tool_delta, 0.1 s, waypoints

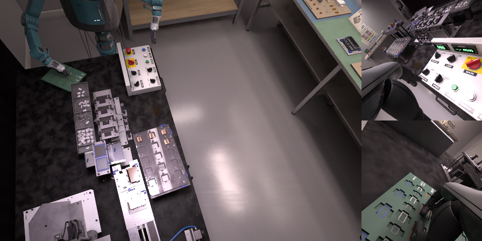R -747 1433 1053, 0 100 0, 93 0 -36, 4, tips 17 33 106, 18 60 109, 7 45 63. L -108 1222 1254, 0 100 0, 6 0 100, 96, tips 15 12 123, 21 -106 124, 4 -106 125. Base. Camera 1634, 5 89 44, 100 -6 0

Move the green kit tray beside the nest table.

R500500484500500500496t501512494i502487492m500500500 L500500500 B500500500
